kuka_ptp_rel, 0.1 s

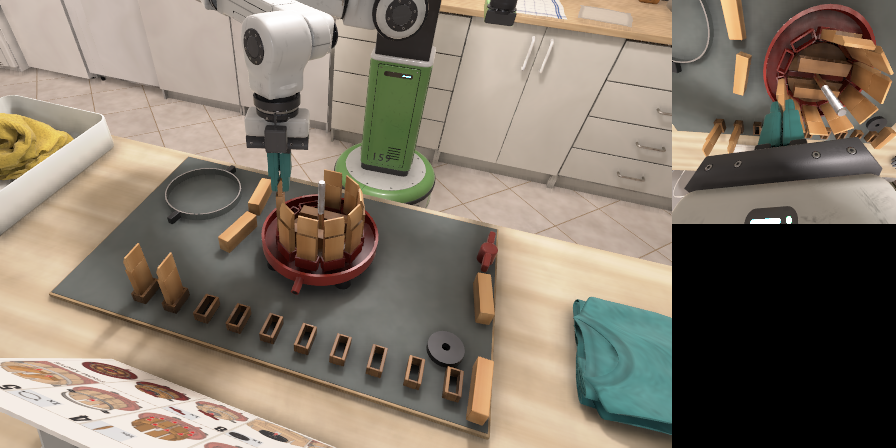R joints 73 98 -87 130 94 -83 43, 760 -113 170, 10 3 -99, -25 97 0, 7. Torso joints 383. Base. Camera 1292 97 614, -71 -15 -69, -24 97 5

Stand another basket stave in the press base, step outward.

PTP_REL {A1 -0.07, A2 -0.18, A3 -0.26, A4 -0.14, A5 -0.29, A6 0.07, A7 -0.08}
GRIP(0.0)
